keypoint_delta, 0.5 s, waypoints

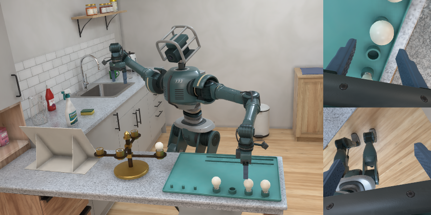R -311 483 2050, 0 100 0, -69 0 72, 110. L 323 807 1365, -1 100 1, -25 0 -97, 63. Base. Camera 920, -3 32 95, 100 9 0

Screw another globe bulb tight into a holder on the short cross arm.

R500500500 L509501494507500496495501499 B500500500
